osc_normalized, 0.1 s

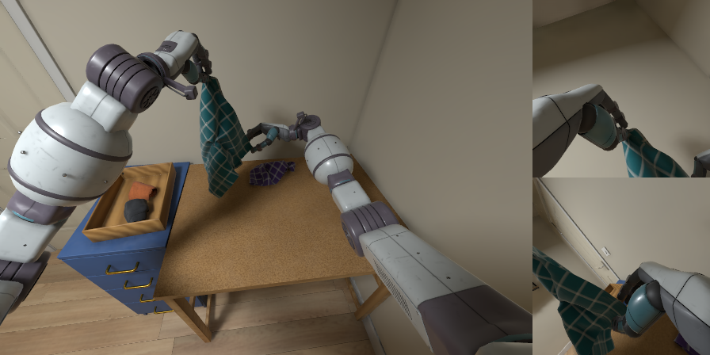R 860 -15 1072, -47 80 -37, 85 52 5, 37, tips 21 29 153, 30 87 154, 6 87 154. L 787 103 1359, 76 -22 -62, -59 19 -79, 0, tips 23 -51 151, 30 -70 154, 6 -67 152. Base. Head -6 41. Camera 165 -9 1508, 75 -8 -66, -10 -99 0

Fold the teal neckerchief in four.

[-0.017, 0.023, -0.010, -0.007, 0.000, 0.007, 0.47, 0.000, 0.016, 0.000, 0.000, -0.016, 0.000, 0.000, -0.012, 0.000, 0.000, 0.000, 0.000, 0.000, 0.000, 0.000, 1.00, 0.000, 0.000, 0.000, 0.000, 0.000, 0.000, 0.000, 0.000, 0.000, 0.000, 0.000, 0.000, 0.000, 0.000]
